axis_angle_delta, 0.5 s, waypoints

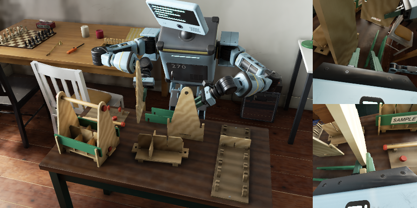R 527 -177 144, 79 10 -60, 11 -99 -1, 9. L 566 98 166, 15 -79 -59, -98 -19 0, 30. Base. Camera 1798 244 1010, -80 -22 -56, -24 97 -2

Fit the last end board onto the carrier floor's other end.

right position: 0.0 0.2 0.1; rotation: -0.41 -0.91 -0.10 0.3; gripper: 0.0
left position: 0.0 0.2 0.0; rotation: -0.98 -0.16 0.08 0.1
base: 0.6 6.6 -1.2
